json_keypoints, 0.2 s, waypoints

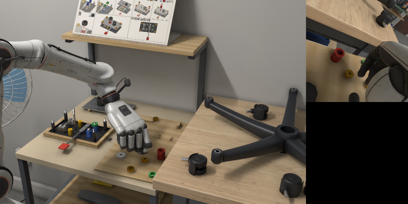R 485 -242 46, 1 -1 -100, -32 -95 1, 25, tips 24 34 154, 24 99 156, 8 62 106, -14 57 94, -30 55 84. Base. Camera -494 -786 785, 81 39 -44, 43 -90 1
{"arm": {"points": [483.8, -240.2, 166.2, 491.6, -220.6, 45.9, 477.4, -263.1, 46.4], "thumb": [23.8, 34.4, 154.5], "index": [23.9, 99.2, 156.2], "middle": [8.5, 61.9, 105.6], "ring": [-13.8, 57.2, 93.9], "little": [-30.4, 55.4, 84.4]}, "base": [0.0, 0.0, 0.000]}

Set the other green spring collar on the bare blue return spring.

{"arm": {"points": [472.4, -268.2, 159.1, 483.7, -252.3, 38.6, 457.2, -288.4, 39.7], "thumb": [23.8, 34.2, 154.5], "index": [23.9, 99.2, 156.1], "middle": [8.5, 61.9, 105.7], "ring": [-13.8, 57.1, 93.6], "little": [-29.9, 55.4, 84.3]}, "base": [0.0, -0.1, 0.000]}
